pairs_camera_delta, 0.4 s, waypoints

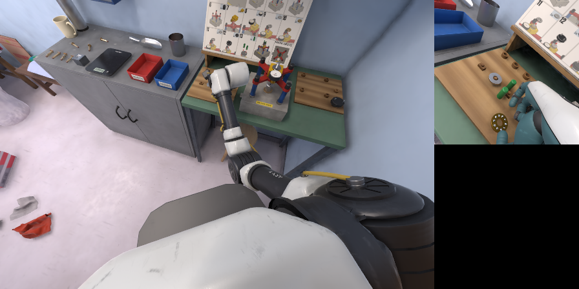R 20 -237 731, -16 46 87, -3 -89 46, 27, tips 17 18 106, 16 76 107, 6 43 74, -9 40 66, -21 39 60. Base. Camera 1384, 2 -47 -89

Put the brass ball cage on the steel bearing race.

position x=+0 y=+11 z=+19 rotation rx=-0.1 ry=+0.0 rz=+0.0 thumb thumb_x=+0 thumb_y=+0 thumb_z=+0 index index_x=+0 index_y=+0 index_z=+0 middle middle_x=+0 middle_y=+0 middle_z=+1 little little_x=+0 little_y=+0 little_z=+0 | base forward=+0 left=+0 turn_left=+0.0
